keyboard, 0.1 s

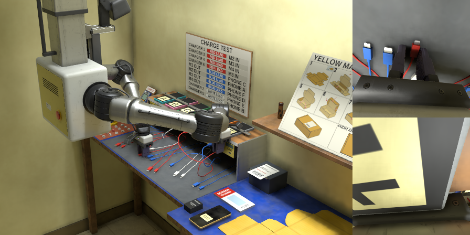R 178 903 1775, -1 100 -1, 59 0 -81, 11. L -161 1020 1967, 0 100 0, -62 0 79, 23. Camera 1854, 0 39 92, 100 0 0

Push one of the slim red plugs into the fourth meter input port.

R> a1 s1 x11
